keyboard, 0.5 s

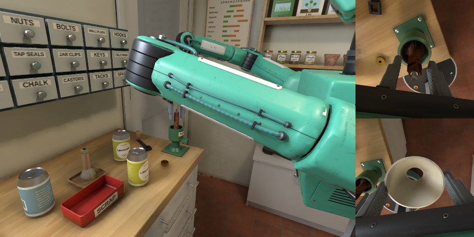R 31 150 945, 0 100 0, 46 0 89, 89. L 3 251 758, 0 100 -1, 89 0 46, 42. Camera 412, 1 33 95, 100 -3 0

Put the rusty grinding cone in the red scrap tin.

R> x10 L> f2 x37
